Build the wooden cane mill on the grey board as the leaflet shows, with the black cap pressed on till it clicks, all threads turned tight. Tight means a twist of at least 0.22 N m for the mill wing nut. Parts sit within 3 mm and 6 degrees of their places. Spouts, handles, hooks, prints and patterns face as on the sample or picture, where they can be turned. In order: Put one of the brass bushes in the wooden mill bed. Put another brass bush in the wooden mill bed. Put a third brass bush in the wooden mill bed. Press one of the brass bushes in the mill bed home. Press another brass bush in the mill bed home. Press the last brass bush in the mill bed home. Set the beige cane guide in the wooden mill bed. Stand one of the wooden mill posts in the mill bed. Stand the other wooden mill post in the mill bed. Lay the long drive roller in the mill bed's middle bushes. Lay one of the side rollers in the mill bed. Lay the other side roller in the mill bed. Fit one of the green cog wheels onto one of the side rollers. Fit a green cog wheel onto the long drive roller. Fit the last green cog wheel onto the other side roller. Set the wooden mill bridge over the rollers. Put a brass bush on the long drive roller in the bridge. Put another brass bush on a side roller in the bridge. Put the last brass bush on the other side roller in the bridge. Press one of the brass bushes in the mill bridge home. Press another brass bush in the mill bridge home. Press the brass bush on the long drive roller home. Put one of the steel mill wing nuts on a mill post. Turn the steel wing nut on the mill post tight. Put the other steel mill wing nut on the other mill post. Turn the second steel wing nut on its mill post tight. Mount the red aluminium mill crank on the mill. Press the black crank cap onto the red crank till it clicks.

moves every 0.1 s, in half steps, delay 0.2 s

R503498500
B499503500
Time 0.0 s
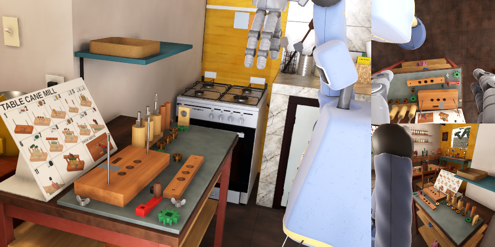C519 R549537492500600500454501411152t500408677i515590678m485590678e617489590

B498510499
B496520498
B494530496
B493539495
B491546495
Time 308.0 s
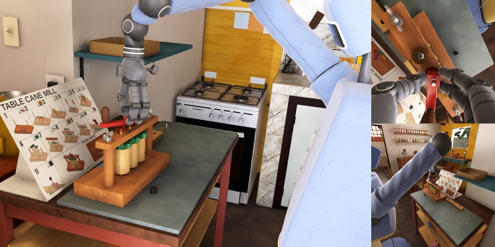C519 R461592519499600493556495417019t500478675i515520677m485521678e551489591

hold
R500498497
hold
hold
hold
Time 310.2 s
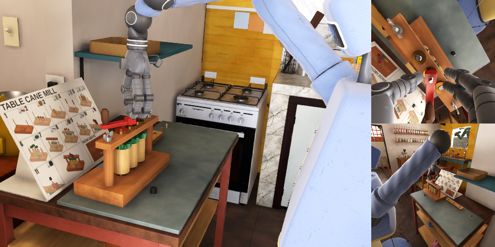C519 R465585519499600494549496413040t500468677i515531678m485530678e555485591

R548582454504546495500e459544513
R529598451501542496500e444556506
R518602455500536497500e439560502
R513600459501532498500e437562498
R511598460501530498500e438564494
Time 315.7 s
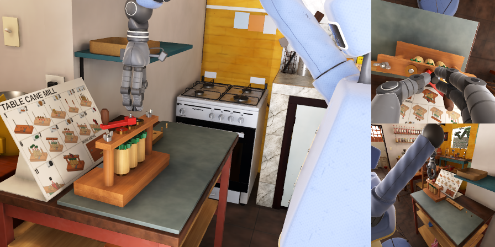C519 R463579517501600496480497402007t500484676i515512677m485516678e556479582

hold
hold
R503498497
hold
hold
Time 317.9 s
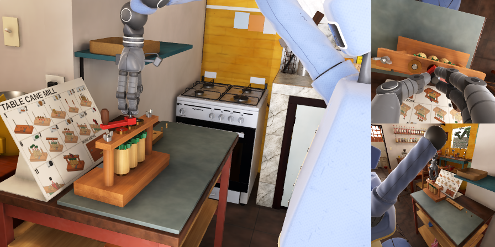C519 R461585520500600497481497402007t500484676i515512678m485516678e554482584

hold
hold
R501502496t500513495i500491497m500487495
R500504497t500521490i500485493m500481491
R500508497t500524488i500483492m500478490
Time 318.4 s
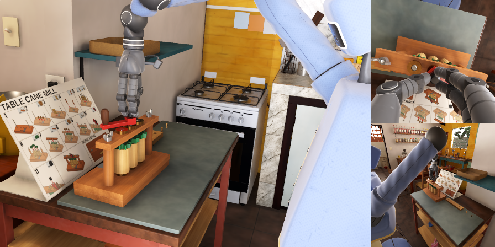C519 R461586520500600497481497402007t500484676i515512678m485516678e553483585

R501512496
R503514497
R501518498
R500522497
R501524496t500524488i500483492m500480492
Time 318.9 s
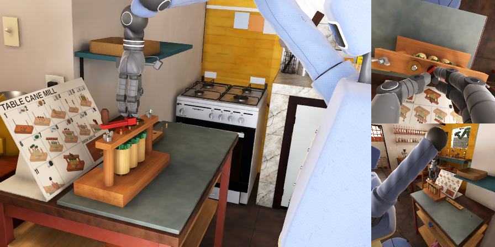C519 R461587520500600496481497402005t500485676i515510677m485515677e553484585

hold
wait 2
R503510497t500512495i500492497m500490497
R503502497t500499500i500500501m500499500
R503502497t500499500i500501500m500501500e501498498
R503498497t500498500i500502500m500502500
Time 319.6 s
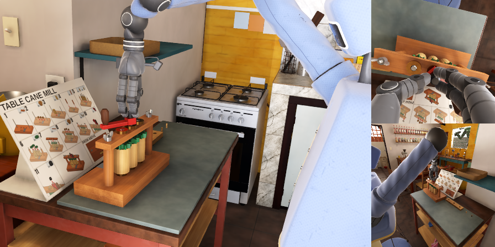C519 R461587520500600496481496402006t500485676i515510676m485516677e553484585

R503478497t500497500i500504500m500503500
R503454497t500492500i500511500m500508500
R501430496t500488500i500517501m500513500
R501416496500500500500i500513501m500509500e526460467
R501424496t500495501e536448452
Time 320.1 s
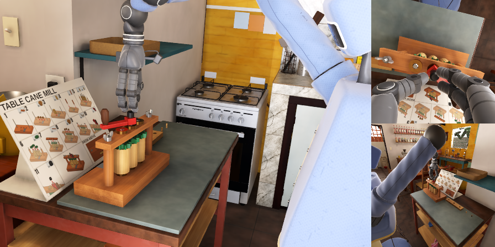C519 R461581520500600496481497402020t500477676i515518677m485522677e555481584

R501434496e535454451
R501462496e515478471
Rm500500501e501496493
hold
hold
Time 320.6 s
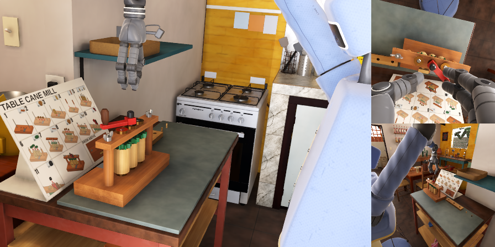C519 R462565519500600496481496402036t500470677i515528678m485529677e563470574

hold
hold
hold
hold
hold
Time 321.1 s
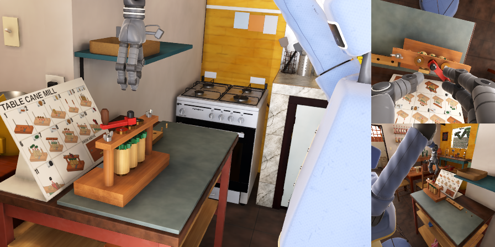C519 R461565520500600496481496402036t500470677i515528678m485529678e563470574

hold
hold
hold
hold
hold
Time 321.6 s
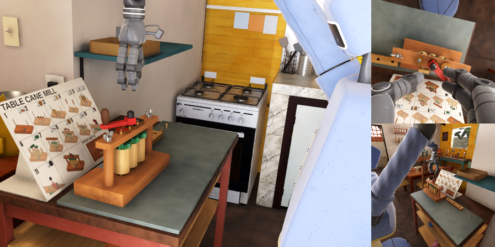C519 R461565520500600496481496402036t500470677i515528678m485529678e563470574

hold
hold
hold
hold
hold
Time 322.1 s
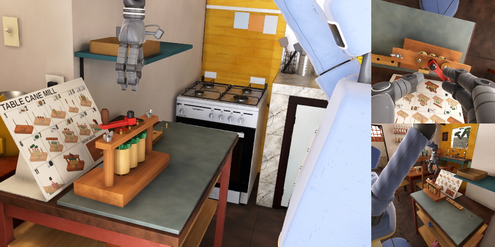C519 R461565520500600496481496402036t500470677i515528678m485529678e563470574

done
